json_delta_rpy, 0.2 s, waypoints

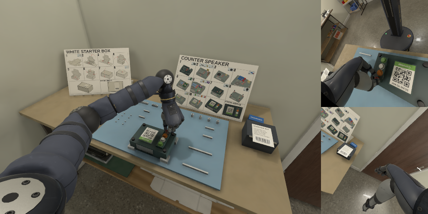R 500 -305 312, 0 0 -100, 100 0 0, 96, tips 15 -12 123, 21 106 124, 4 106 125, -13 107 122, -28 104 102. L 523 273 88, 12 19 -98, 51 83 22, 0, tips 16 -37 124, 17 -55 125, 7 -45 63, -10 -43 56, -22 -42 51. Base. Head 33 37. Camera 123 47 559, 67 43 -60, 54 -84 0

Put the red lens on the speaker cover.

{"left": {"position": {"x": -1.0, "y": -1.9, "z": -2.1}, "rotation": {"roll": 0.0, "pitch": 0.0, "yaw": -0.1}, "thumb": {"thumb_x": 1.4, "thumb_y": -8.1, "thumb_z": -2.3}, "index": {"index_x": 1.1, "index_y": 8.3, "index_z": -2.9}, "ring": {"ring_x": -0.1, "ring_y": -0.2, "ring_z": -0.1}, "little": {"little_x": 0.4, "little_y": 0.0, "little_z": -0.1}}, "head": {"pan": -0.1, "tilt": 0.0}}
